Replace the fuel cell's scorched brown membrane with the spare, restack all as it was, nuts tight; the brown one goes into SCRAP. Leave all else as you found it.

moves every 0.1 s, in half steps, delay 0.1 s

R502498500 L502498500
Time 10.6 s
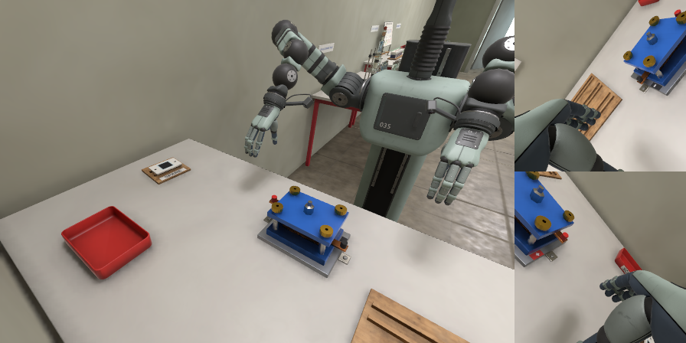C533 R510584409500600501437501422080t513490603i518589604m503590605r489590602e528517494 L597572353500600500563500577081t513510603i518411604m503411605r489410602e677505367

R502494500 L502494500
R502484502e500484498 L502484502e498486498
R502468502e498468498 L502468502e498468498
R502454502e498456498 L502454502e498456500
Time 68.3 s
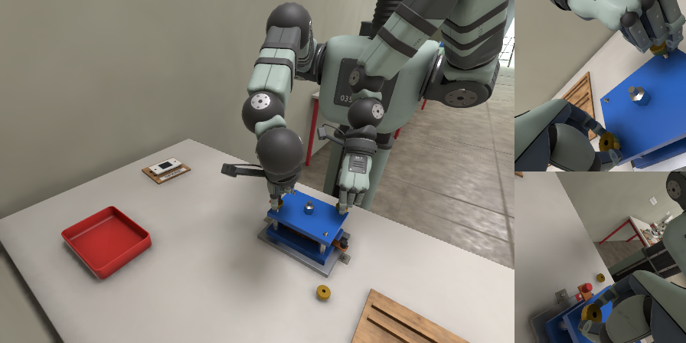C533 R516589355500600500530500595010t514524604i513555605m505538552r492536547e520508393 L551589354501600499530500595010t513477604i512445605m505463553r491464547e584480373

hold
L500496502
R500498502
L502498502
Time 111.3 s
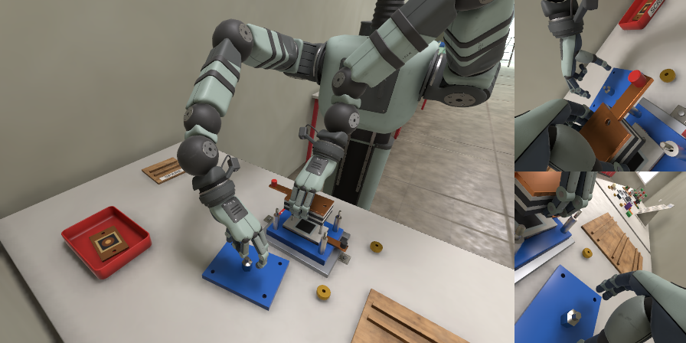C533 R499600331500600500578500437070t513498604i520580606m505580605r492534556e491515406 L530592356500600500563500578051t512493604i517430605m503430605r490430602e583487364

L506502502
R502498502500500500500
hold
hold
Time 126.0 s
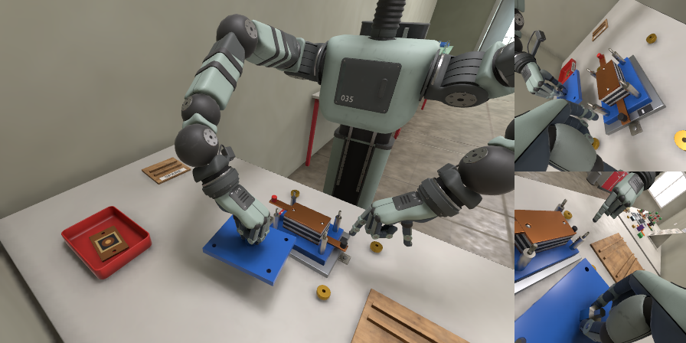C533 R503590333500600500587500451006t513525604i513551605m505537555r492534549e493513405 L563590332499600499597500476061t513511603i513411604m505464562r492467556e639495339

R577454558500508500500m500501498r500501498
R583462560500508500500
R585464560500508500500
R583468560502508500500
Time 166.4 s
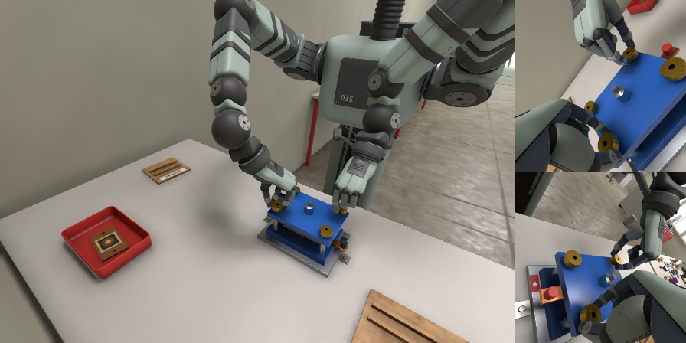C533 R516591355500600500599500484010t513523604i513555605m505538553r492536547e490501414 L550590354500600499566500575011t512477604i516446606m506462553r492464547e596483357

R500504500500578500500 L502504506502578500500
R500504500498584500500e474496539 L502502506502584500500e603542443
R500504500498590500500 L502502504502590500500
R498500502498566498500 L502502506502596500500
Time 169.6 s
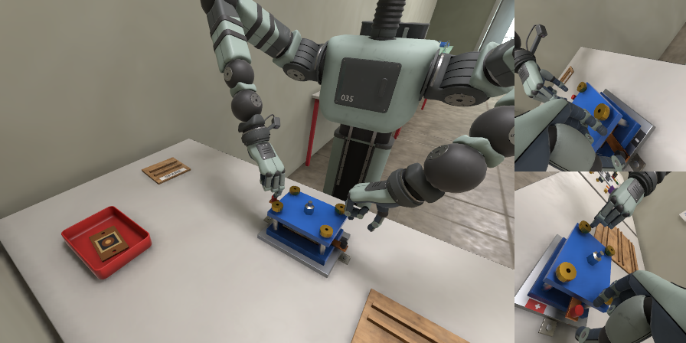C533 R514590367499600500551500414019t513516604i514559605m505536562r492533555e480495436 L556590343500600500574501433018t513484605i514442604m506464562r492466555e626496337

R504498464 L490496540
R485496473 L512496539i500498500
R473496483 L523498529
R464498490 L531500523
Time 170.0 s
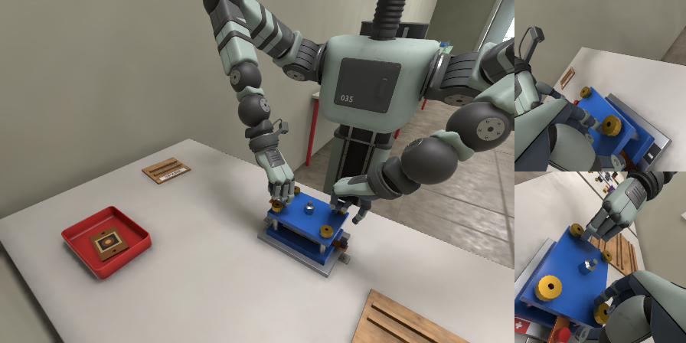C533 R517591360500600500552500414020t513516604i514562605m505536562r492533555e483495430 L551589349499600500574500433021t513484605i512437605m506464562r492466555e623496338

R460500500e485512515 L535502514
R461500524i498490499 L540502492i503512500
R470500545i500485499 L541500470i502516500
R502502554i502483499 L518500453i500519499
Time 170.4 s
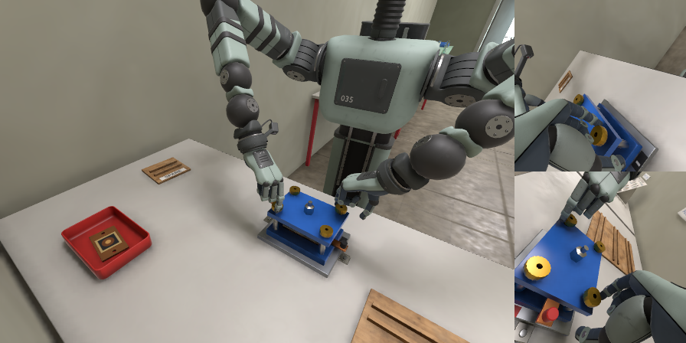C533 R510590360500600499551500414026t513516604i510574605m505536562r492533555e480496433 L557590351499600501574501432027t513484605i513425606m506464562r492466555e628495338

R534500542 L484500447i499515498
R550502510i500500501 L459502472i499501500
R551500482i500504501 L448500500i499495501e458512494
R530500467 L463498524e472508497
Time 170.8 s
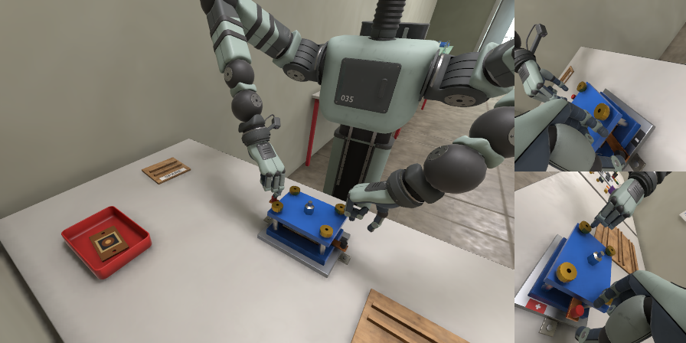C533 R514590367499600500551500414018t513516604i512558605m505536562r492533555e480495436 L556590343500600500574501433017t513484605i514444605m506464562r492466555e626496337

R502498464 L490498540
R483498473 L512498541i500498500
R473496483 L523498531
R464498492 L531500523
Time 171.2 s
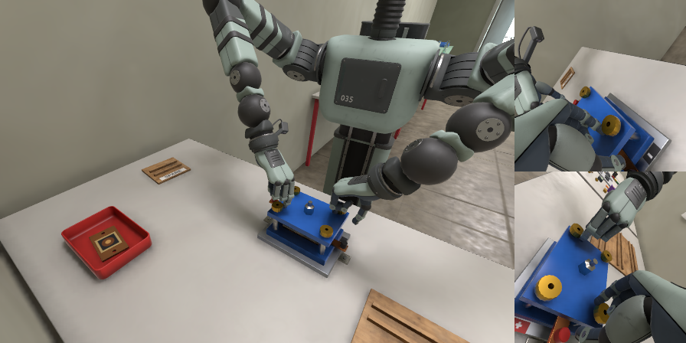C533 R517591360500600500552500414020t513516604i513562605m505536562r492533555e482495430 L551590349499600500574500433021t513484605i512437606m506464562r492466555e623496337

R460500502 L536500512i502507499
R461500524i498489499 L541500490i503512499
R470500545i500485499 L539500470i502516499
R504500552i502483499 L516500453i500519499
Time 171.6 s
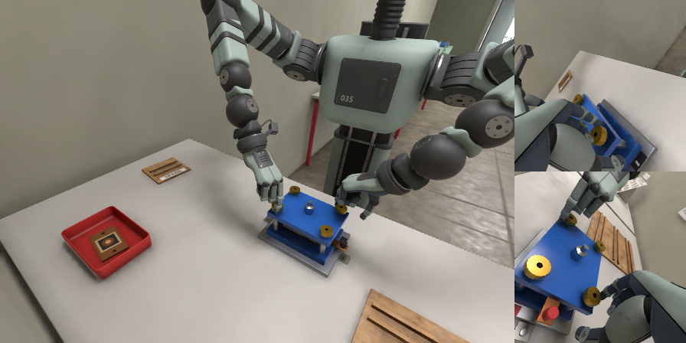C533 R510590360499600499551500414026t513516604i510573605m505536562r492533555e481496432 L558590351499600501574501432027t513484605i514425605m506464562r492466555e628495338

R534500540i501493499 L484498447i499514498
R550502510i501501500 L459502472i499501500
R551500482e516502465 L448500500i499495501
R530500467i500503501 L463498526
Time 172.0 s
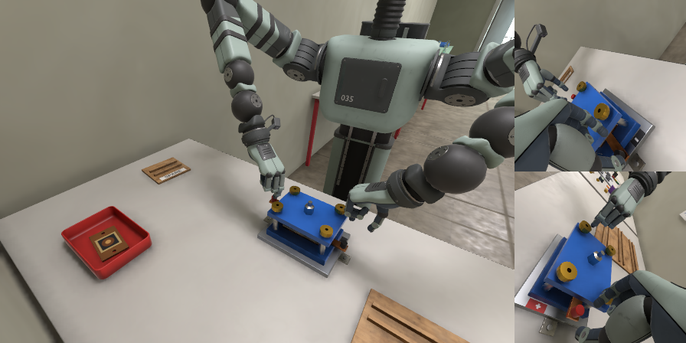C533 R514591367499600500551500414019t513516604i513559605m505536562r492533555e480495436 L556590343500600500574500433017t513484605i514444604m506464562r492466555e626497337

R502498464 L488498539
R483496473 L512498539
R475498485 L525498529i500499500
R464498492 L531500523
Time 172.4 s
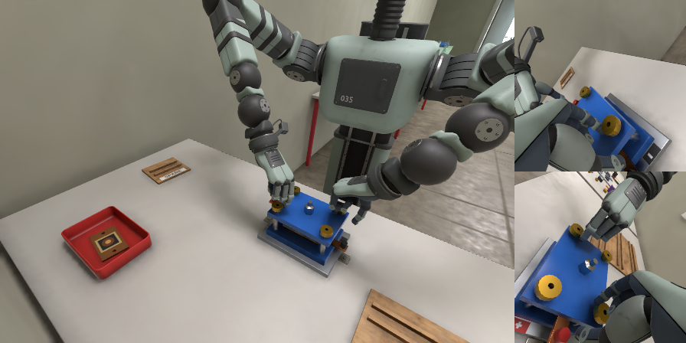C533 R517591360500600500552500414020t513516604i514562606m505536562r492533555e482496430 L551590349499600500574500433021t513484605i512437606m506464562r492466555e623496338

R460500502 L535500514i502507500
R459500524i498490499 L540500492i503512500
R470500545i499485499 L541500470i502516499e534506496
R504502552i502483499 L516500453i500519498e514512493
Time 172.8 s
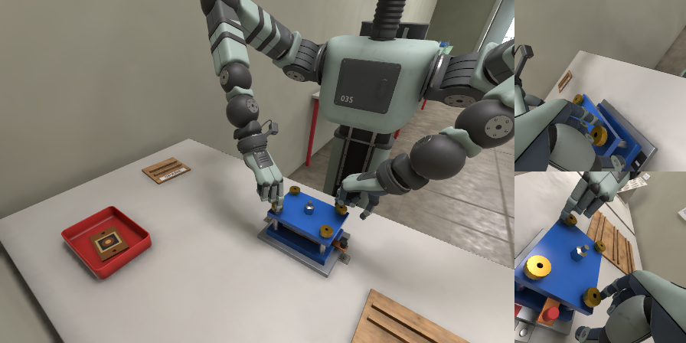C533 R510590360499600499551500414026t513516604i510574605m505536562r492533555e480496433 L558590351499600501574501432027t513484605i513426606m506464562r492466555e628495338

R534500540 L484500447i499514498
R550502510i501500500 L459502472i499500500
R549500484i500503500 L448500500i499495501
R529500469i500504501 L463500526i499494501
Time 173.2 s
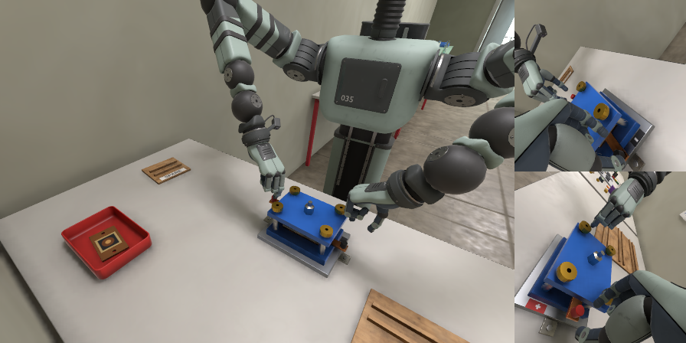C533 R514591367499600500551500414018t513516604i513558605m505536562r492533555e480495436 L556590343500600500574501433017t513484605i514444604m506464562r492466555e626497337

R502498464 L488498539
R483498471 L512498539
R473496483 L525498529i500499500
R466498492 L531500523
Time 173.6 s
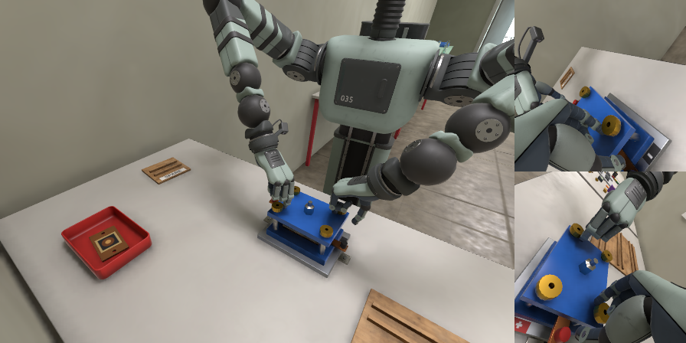C533 R517591360500600500552500414020t513516604i514562606m505536562r492533555e483495429 L551590349499600500574500433021t513484605i512437605m506464562r492466555e623496337

R460500502 L535500514i502507500
R461500524i499489499 L540500492i503512500
R470500545i500485498 L539500470i502516499
R504500554i502483498 L516500453i500519499
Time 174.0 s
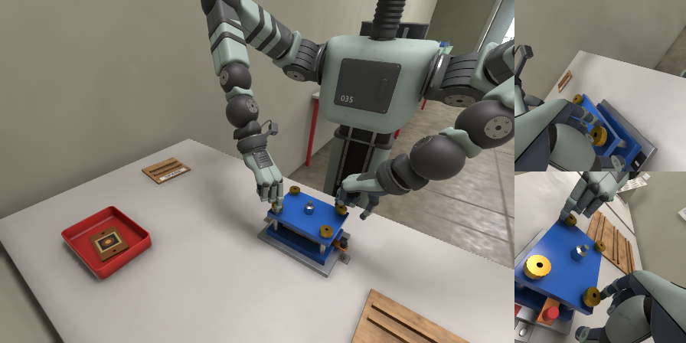C533 R510591360499600499551500414026t513516604i511573606m505536562r492533555e481496432 L558590351499600501574501432027t513484605i513426606m506464562r492466555e628495338

R534500542i501492499e493498518 L484498447i499514498
R550502510i500501501 L459502472i499501500
R549502482i500504501 L448502500i499495501
R528500467 L465500524i499494501
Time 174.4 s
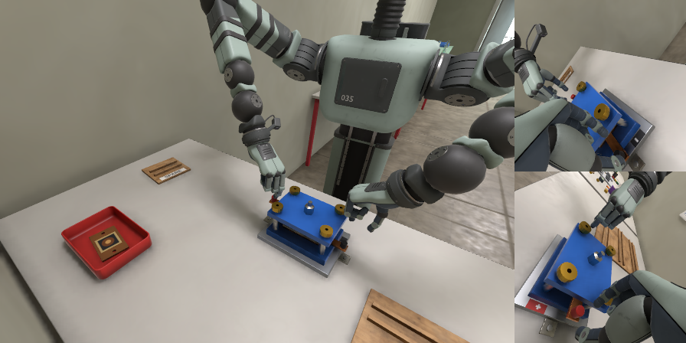C533 R514591367500600500551500414019t513516604i513559604m505536562r492533555e480495436 L556590343500600500574501433017t513484605i513444605m506464562r492466555e626497337

R504498464 L488496537
R485496473 L512498539i500498500e508498500
R475498483 L523498531e518500499
R476498491 L519500521
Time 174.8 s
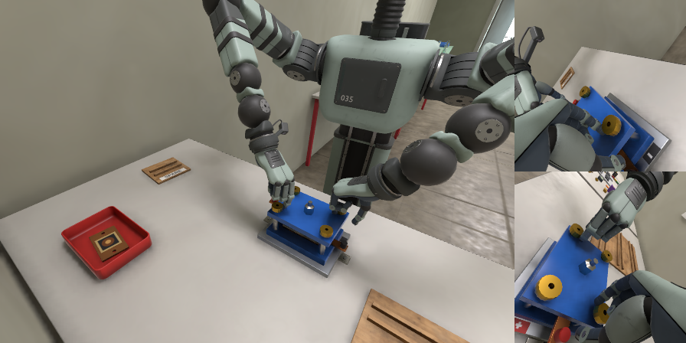C533 R517591360500600500552500414020t513516604i514562605m505536562r492533555e482495430 L551590348499600500574500433021t513484605i512437606m506464562r492466555e623496337

Ri498497500 Li502507500
Ri498492500 L506500502i502510499
Ri498490499 Li503511499
Ri499488499 Li503513499
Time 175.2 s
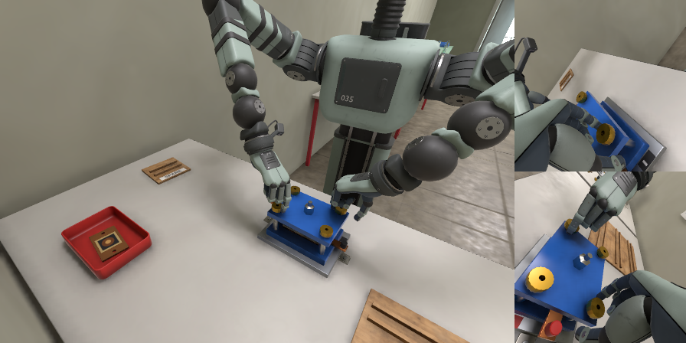C533 R515591359500600500552500414024t513516604i513570606m505536562r492533555e482496429 L553590351499600500574501433024t513484605i511430606m506464562r492466555e625496337

Ri500486499 Li503514499
Ri501485498 Li502515498
Ri501484498 Li502516498
Ri501483498 Li502517498
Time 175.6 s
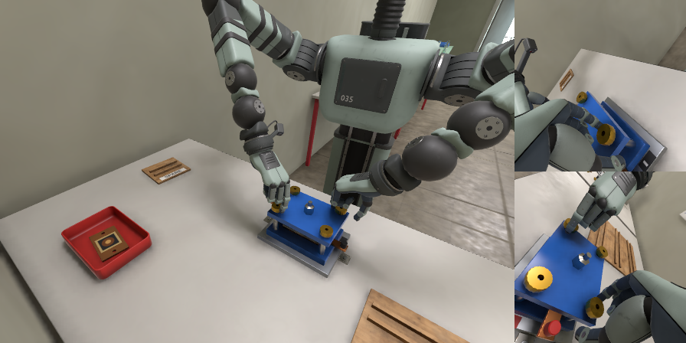C533 R514591358500600500552500414024t513516604i512569606m505536562r492533555e482496429 L553590351499600500574501433024t513484605i512431606m506464562r492466555e625496337

Ri501482497 Li502518497
Ri502481497 Li502519497
Ri502480497 Li502520497
Ri502479496 Li503520496
Ri502478496 Li503521496
Ri503477496 Li503522496
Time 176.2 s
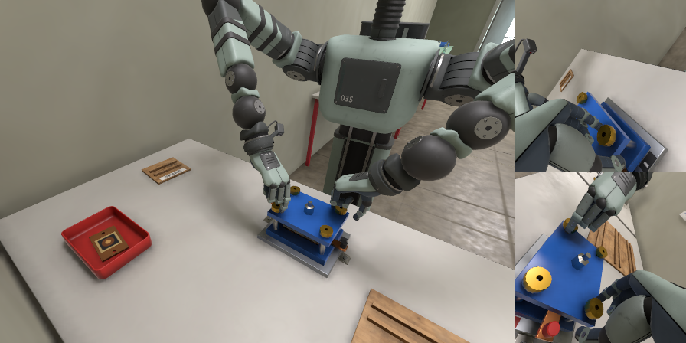C533 R515591358500600499552499414023t513516604i512567605m505536562r492533555e482496429 L553590351499600500574501433023t513484605i512433606m506464562r492466555e624496337

Ri503476495 Li503522495
Ri503476495 Li503523495
R490500510i502475494 L514500499i503524495
R479500511i503474494 L526500501i503524494
R467502521 L538500498i503525494
R464502540i504473493 L547500478i502527493
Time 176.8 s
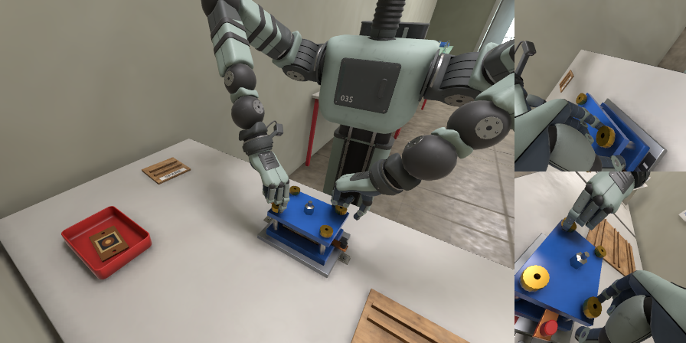C533 R513591357500600499551499414023t513516604i511567605m505536562r492533555e482496430 L554590352499600501574501432023t513484605i514433606m506464562r492466555e625496337

R485502555i504476493 L534498458
R512498547i499504502 L504500454i498495502
R537502530i498518506 L474502461i497483506
R550502500i498519505 L451502484i497482505
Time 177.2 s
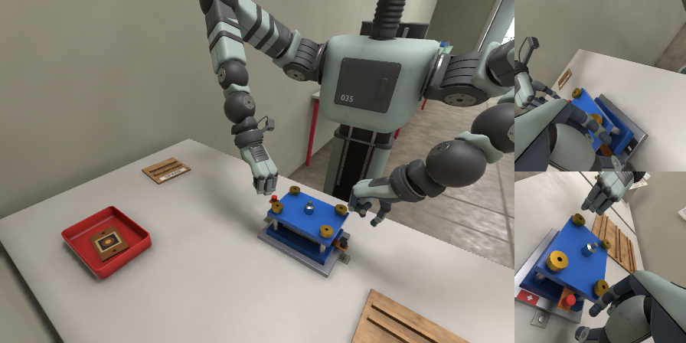C533 R510591366500600500551500414010t513516604i515542600m505536562r492533555e479495437 L560590345499600500574501433011t513484605i515457600m506464562r492466555e630496337

R547500476i499512502 L450500510i499488502
R522498465 L473498531
R498498466i500502500 L498498540
R479496475 L514496537
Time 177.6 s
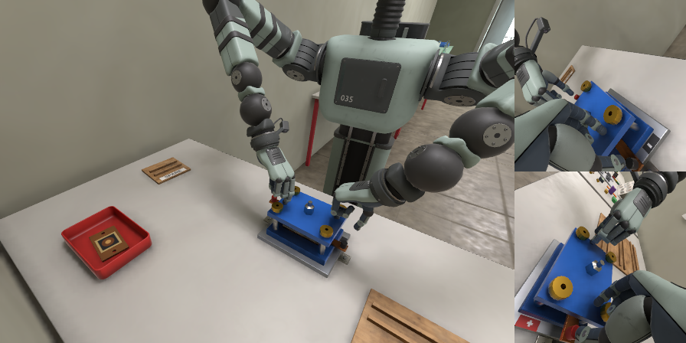C533 R518591363499600500551500414019t513516604i513561605m505537562r492533555e482495431 L551590346500600500574500433020t513484605i513439605m506464562r492466555e622497337

R471496487 L525498527
R462498494i498501500 L533500522
R460500506i498495500 L536500506i502509500
R461500530i498488499e478508533 L541500484i502513500
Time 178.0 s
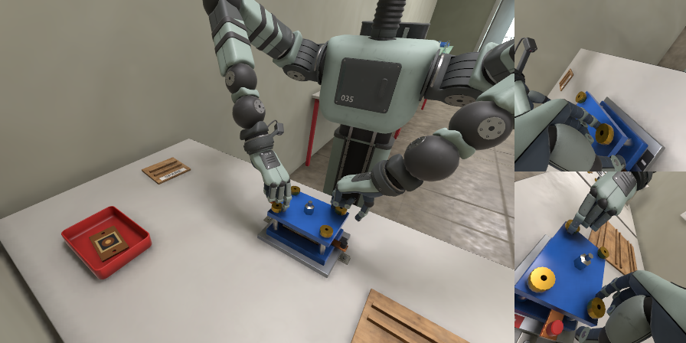C533 R514591359500600500552500415025t513516604i514572606m505537562r492533555e482496430 L555590351499600500574501433026t513484605i511428605m506464562r492466555e625496338

R476502549i500484499 L536500464i501517499
R512502555i502482499 L506500448i500519498
R541500532i501493499 L474500453i499511498e478518491
R552502500i500501500 L453502480i499499500e460518492
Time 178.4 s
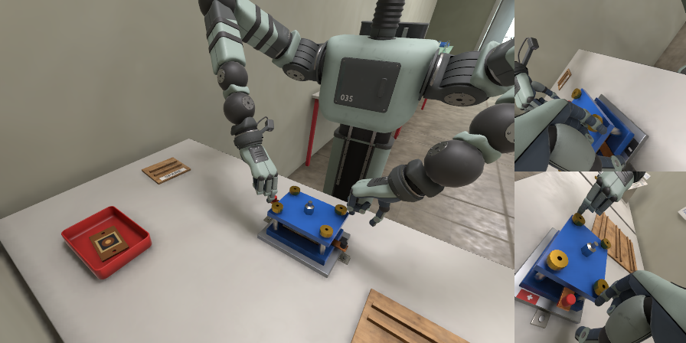C533 R510591366500600500551500414019t513516604i512560605m505536562r492533555e479496437 L559590346499600500574500433019t512484605i513442605m506464562r492466555e629496337

R545500476i500504501 L452500508i499494501e460510496
R522498465 L473498531e474500501
R495498468 L498498542e494496504
R479498477 L514496537e510494502
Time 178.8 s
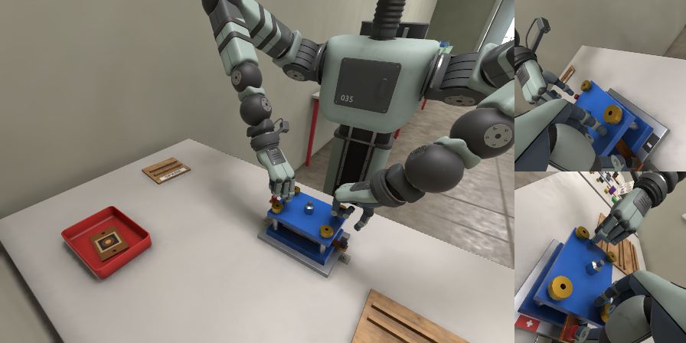C533 R518591363499600500551500414020t513516604i512561605m505536562r492533555e482495431 L551591346500600500574500433020t513484605i513439605m506464562r492466555e622498337

R469498485 L525498529
R459498482 L533500532
R452500492 L539500520i502508500
R455500522i499490499 L546500494i502511500
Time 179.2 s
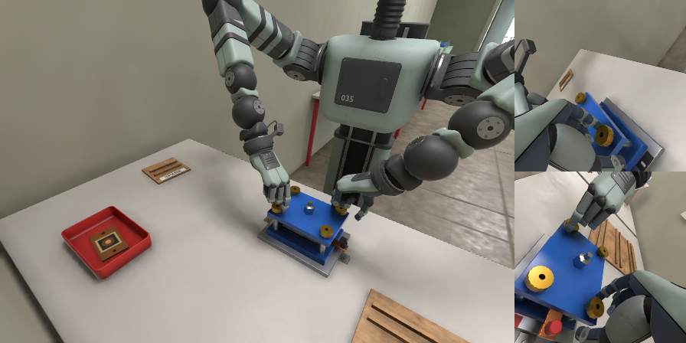C533 R513591358500600500552500414024t513516604i513570606m505536562r492533555e482496429 L555590352499600500574501433024t513484605i511430605m506464562r492466555e626496337

R474498547i500491499 L537500470i501509499
R511498557i500496499 L508500450
R542500544i500501500 L474498449i500499500
R560502509 L447500472
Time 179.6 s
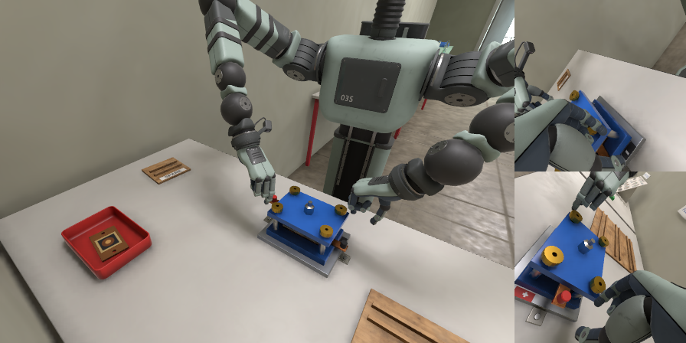C533 R509591365500600500551500414019t513516604i512560605m505536562r492533555e479496436 L561590347499600500574500433019t513484605i513441605m506464562r492466555e631496337

R553500478 L444500503i499497501
R526500465 L467500528
R498498466 L496498540i500499500
R479496475 L516496537
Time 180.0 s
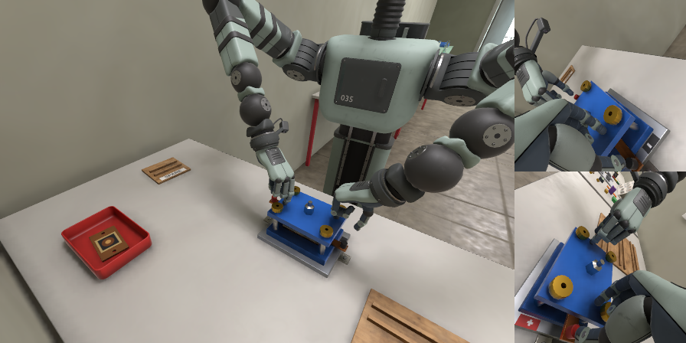C533 R518591363499600500551500414020t513516604i512562605m505536562r492533555e482495431 L551591346500600500574500433020t513484605i512438606m506464562r492466555e622498337

R479496479 L517498531
R489498473 L501502528
R503500476 L487500521i502507500
R507500486i499495500 L487500511i501506500
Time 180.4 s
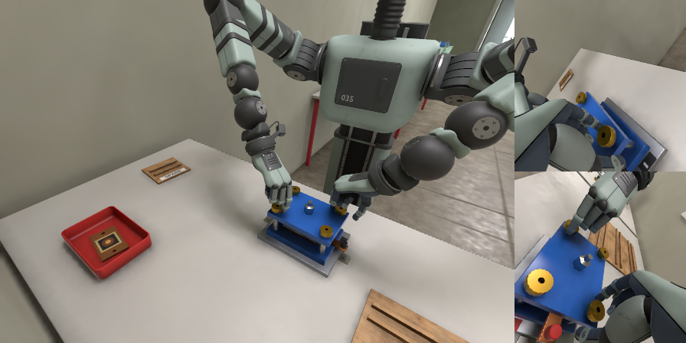C533 R515591357500600500552500414022t513516604i513566606m505536562r492533555e483496428 L552590352499600500574500433022t513484605i512434606m506464562r492466555e623496337

Ri500498500 Li500502500
Li500499500
Ri500501500
Ri500501500 L502498502
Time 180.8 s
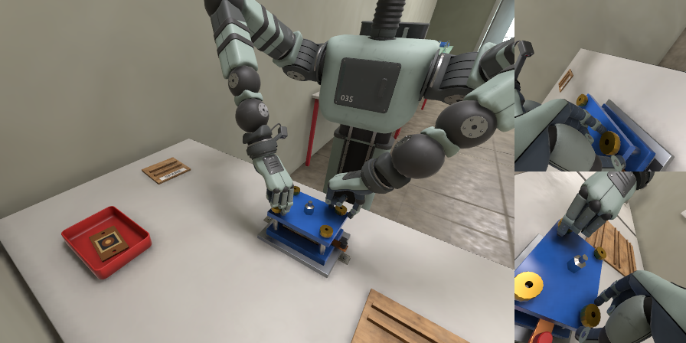C533 R516591355500600500551500414020t513516604i513561605m505536562r492533555e484496426 L550591353500600500574500433020t513484605i513439606m506464562r492466555e621496337

R500498502500498500500 L502498502500498500500
R500498502500470500500 L502498502500466500500e522508495
R500498502500436500500 L502500502498428498500
R502500500500416500500 L502500502498406498500
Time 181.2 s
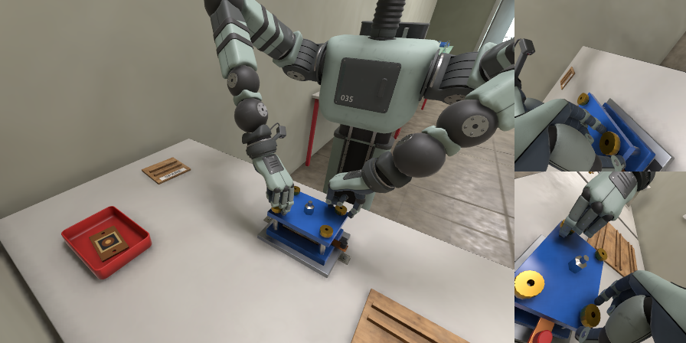C533 R516591355500600500558500419020t513516604i513562605m505536562r492533555e484496426 L550591354500600500580500440021t513484605i513438606m506464562r492466555e623496337

R500498500500410500500 L502498502500402500500
R500500502502410502500 L500498502500432502500
R500498502502412502500 L500498502498472502500
R502500502502412500500
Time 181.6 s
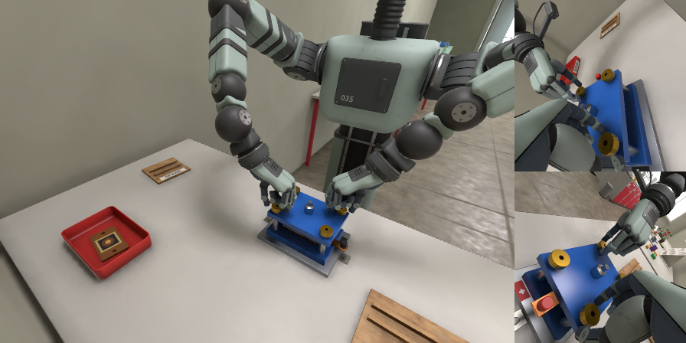C533 R516591355499600500595501469020t513516604i513562605m505536562r492533555e488499417 L551590354500600500600500498021t513484605i513438606m506464562r492466555e626494338

R504498502502414500500 L502498500500500500500
R504498502500440500500
R502498502500476500500 L500498502
R500498504500496500500
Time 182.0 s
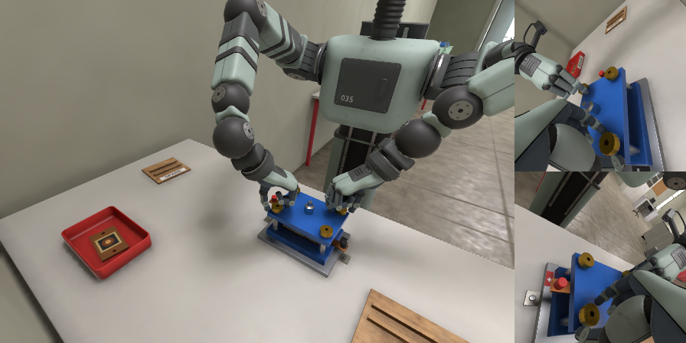C533 R516591355500600500597500526020t513516604i513562605m505536562r492533555e498503406 L551590353500600500600500501021t513484605i513438606m506464562r492466555e625494339

hold
hold
R500500502
hold
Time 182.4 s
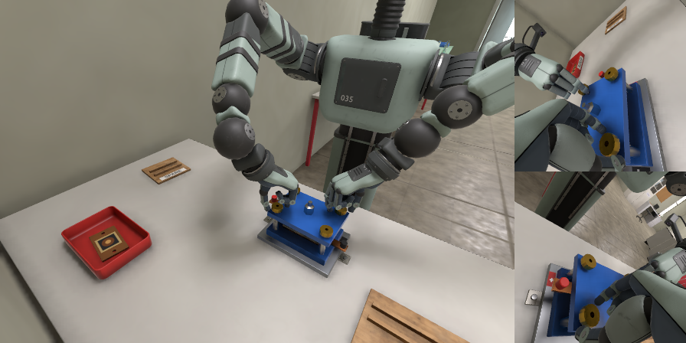C533 R516591355500600500596500528020t513516604i513562605m505536562r492533555e498503406 L550590354500600500600500500021t513484605i513438606m506464562r492466555e625494339

R500500504
R500500504
hold
hold
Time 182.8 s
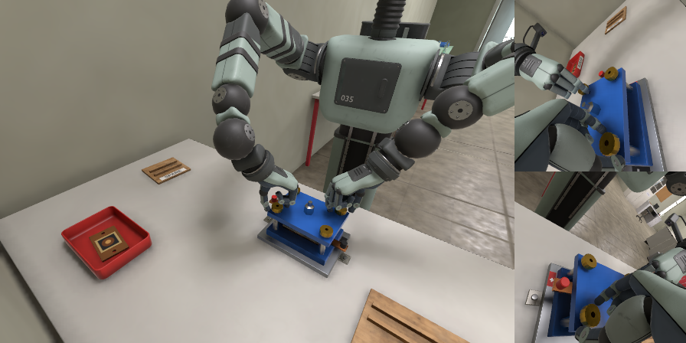C533 R516591355500600500596500528020t513516604i513562605m505536562r492533555e498503406 L551590354500600500600500500021t513484605i513438606m506464562r492466555e625494339

R500500502t500503500i500497500 L500500500t500497500i500504500
R500502502t500505500i500495500 L500502500t500494500i500506500
Ri500495500 Li500506500
Rt500504500i500495500 Lt500495500i500506500
Rt500504500 Lt500500499i500506500
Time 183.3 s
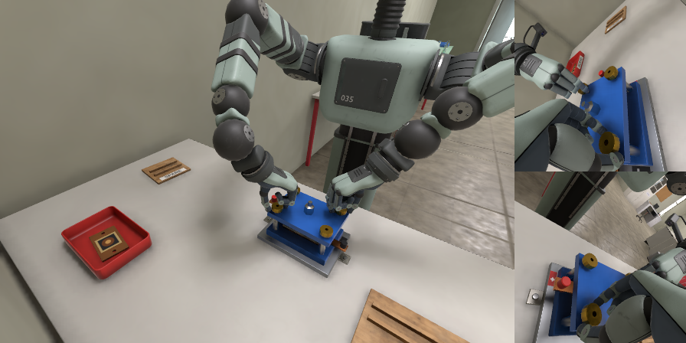C533 R516592355500600500596500528015t513520604i513559605m505536562r492533555e498503405 L551591353500600500600500500014t513480605i513443606m506464562r492466555e625494339

R500498502500506500500t500504500i500499500 L500498502500506500500t500496499i500505499
R500498502500536500500t500502499i501495499 L500500502500536500500t501488497i502512496m500500498r500500499
R500500504500566498500t501509497i502487496m500500498r500501499e452492546 L502500502500570500500t502481494i503518493m500500497r500500497
R500498504498582498500t502516495i503481494m500500497r500500497 L502498502500588500500t501479494i503519493
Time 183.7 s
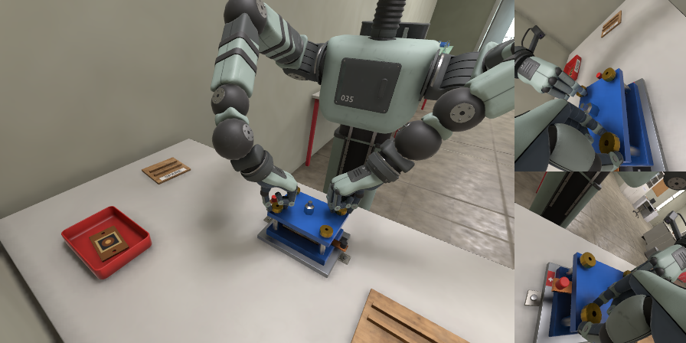C533 R516592355500600500599500517012t513522605i513558606m505536562r492533555e496503407 L550591353500600500599500490012t513479604i513445606m506464562r492466555e626495338

R500498504498586500500t502518494i502480493 L502498502500590500500t501480494i503520493m500500497
R500498502500586500500m500500497r500500498 L502498502500592500500r500500498
R500498502500586500500r500500498e468494549 L502498502500592500500m500500497r500500498
R500498502500586500500t503517495m500500497r500500498 L502498502502590500500i504521492r500500498
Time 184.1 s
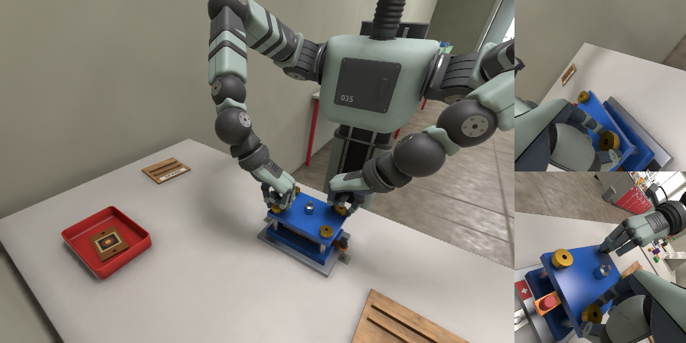C533 R516592355500600500590500457009t512524604i512555605m505537559r492534552e486500419 L551591353500600500573500431010t514477604i512445606m506464558r492466552e621496338

R500498504498586500500r500500498 L502498502502590500500
R500498502498586500500 L502498502500590500500t500482494m500500497r500500498
R502498502500586500500m500500498r500501498 L504498502500590500500
R502498502500586500500 L504498502500590500500
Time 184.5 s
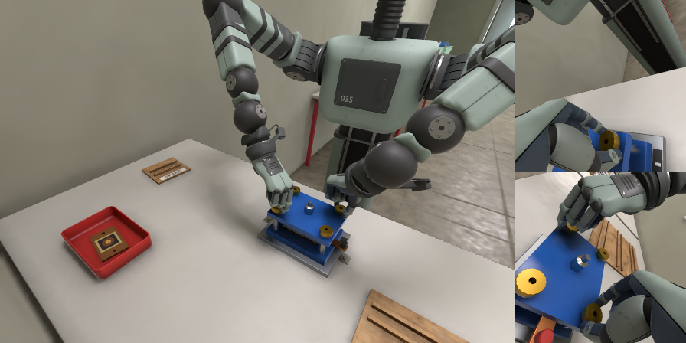C533 R516592355500600500548500412009t512524604i512556605m505537556r492534550e483497426 L550591354500600500514500401010t514476604i514444606m506464555r492466550e604496342

R500500502500586502500 L506498502500592500500m500499499r500499499
R500500502500586502500t505517495m500501498r500501498e559478447 L502496500498592500500
R500500500500582500500 L500496500498584500500
R500500502500552500500 L498498502500552500500t496482494r500499499
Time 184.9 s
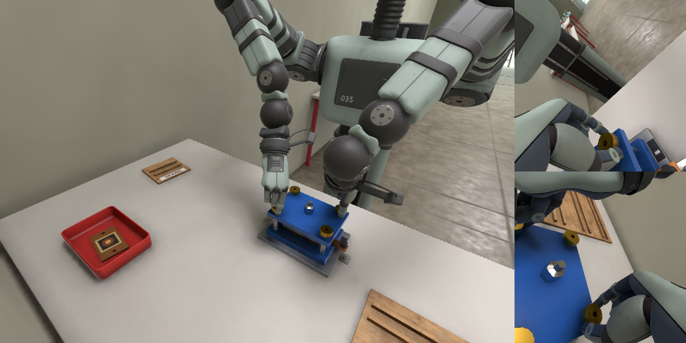C533 R516592355500600500487500401009t509524604i512556605m505537554r492535548e492492420 L551591354500600500450500414010t516476604i514445606m506463553r492465548e585494355

R498500502500522502500t509518494r500501499 L496498504500520500500
L496498504500504502500
Rt512518494i503482494
hold
